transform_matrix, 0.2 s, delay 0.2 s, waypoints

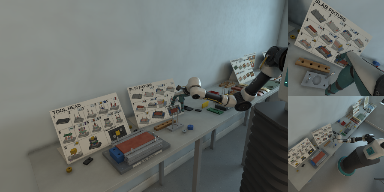R 450 -452 144, 14 0 -99, 40 -91 5, 96, tips 15 -12 123, 24 106 124, 6 106 125, -10 40 66, -21 39 60. Base. Camera 687 708 664, -1 -94 -35, -100 2 -4
matrix: 0.904 0.405 0.136 0.450 0.408 -0.913 0.004 -0.452 0.126 0.051 -0.991 0.144; gripper: 0.096; thumb: 0.015 -0.012 0.123; index: 0.024 0.106 0.124; middle: 0.006 0.106 0.125; ring: -0.010 0.040 0.066; little: -0.021 0.039 0.060
base: 0.000 0.000 0.000

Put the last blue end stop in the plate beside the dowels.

matrix: 0.904 0.405 0.136 0.450 0.408 -0.913 0.004 -0.452 0.126 0.052 -0.991 0.144; ring: -0.010 0.041 0.066
base: -0.043 -0.070 -0.033
